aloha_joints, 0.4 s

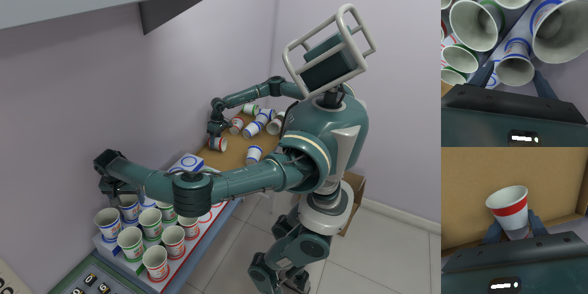R joints 79 30 -94 76 -89 71 -137, 536 -133 883, -1 18 -98, -2 98 18, 53. L joints 114 62 -125 72 -64 74 123, 522 445 1019, 11 -19 -97, 87 50 0, 82. Torso joints 434. Base. Camera -64 815 1703, 41 -69 -60, -86 -51 -1
[1.988, 1.079, -2.180, 1.256, -1.120, 1.285, 2.146, 0.74, 1.374, 0.531, -1.649, 1.324, -1.559, 1.238, -2.385, 0.48, 0.434, 0.000, 0.000, 0.000]

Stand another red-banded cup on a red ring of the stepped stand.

[2.064, 1.102, -2.109, 1.325, -1.107, 1.400, 1.961, 0.74, 1.431, 0.565, -1.624, 1.374, -1.530, 1.300, -2.370, 0.45, 0.434, 0.000, 0.000, 0.000]
